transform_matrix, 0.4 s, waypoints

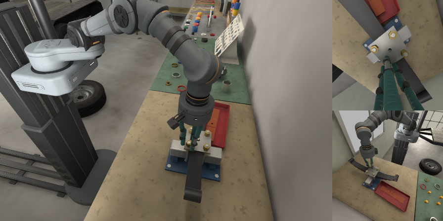R 640 -144 160, 0 0 -100, 100 9 0, 28. Base. Camera 633 -539 669, -14 72 -68, 98 21 2
matrix: -0.095 0.995 -0.004 0.640 0.995 0.095 -0.003 -0.144 -0.003 -0.004 -1.000 0.160; gripper: 0.028
base: 0.000 0.000 0.000

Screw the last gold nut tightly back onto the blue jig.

matrix: -0.469 0.883 -0.003 0.640 0.883 0.469 -0.002 -0.144 0.000 -0.003 -1.000 0.159; gripper: 0.014
